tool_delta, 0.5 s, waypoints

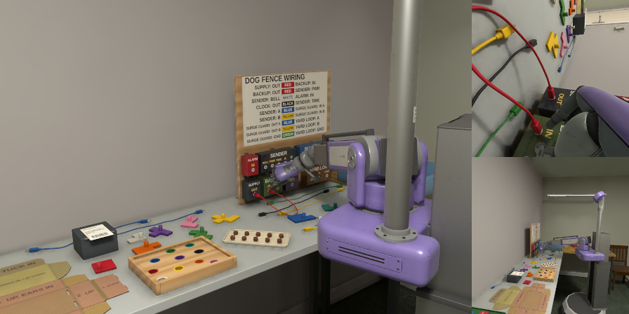R 158 542 1787, -30 67 68, -90 3 -43, 7, tips 16 29 122, 15 68 123, 6 35 84, -9 30 75, -18 31 67. Base. Camera 626, -1 22 97, 100 3 0

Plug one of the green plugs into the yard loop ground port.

R496489498518501516501t500499500i500500500m500501502r500501502l500501504 B500500500
